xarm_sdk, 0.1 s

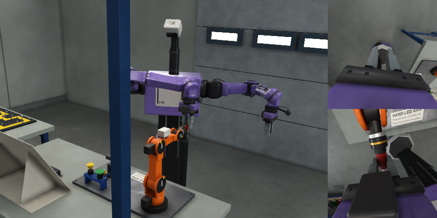R 375 98 348, 7 -2 -100, -49 -87 -1, 27. L 247 550 290, 0 -1 -100, 82 -57 1, 26. Base. Camera 1896 97 925, -95 -8 -31, -9 100 3
right.set_servo_cartesian([375.2, 98.1, 348.4, -179.4, -4.0, -29.4])
right.set_gripper_position(245)
left.set_servo_cartesian([246.5, 550.0, 290.1, 179.7, 0.2, 55.0])
left.set_gripper_position(231)
base.move(0.0, 0.0, 0.0)

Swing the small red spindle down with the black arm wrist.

right.set_servo_cartesian([375.2, 97.7, 322.3, -179.8, -3.7, -28.9])
right.set_gripper_position(0)
left.set_servo_cartesian([246.6, 550.2, 290.1, 179.6, 0.2, 55.0])
